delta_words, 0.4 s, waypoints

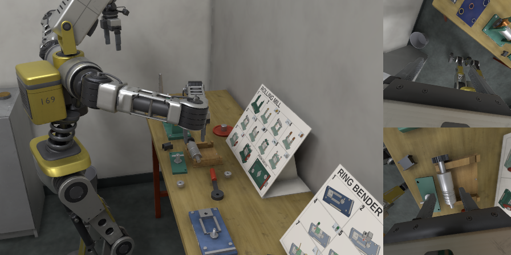R 16 732 1301, 0 100 0, 97 0 23, 57. L -352 472 1707, 0 100 0, 55 0 -83, 110. Base. Camera 815, 0 46 89, 100 -1 0

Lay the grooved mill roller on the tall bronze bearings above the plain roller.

R left 1 down 51 tipaway 0 L right 0 B500500500
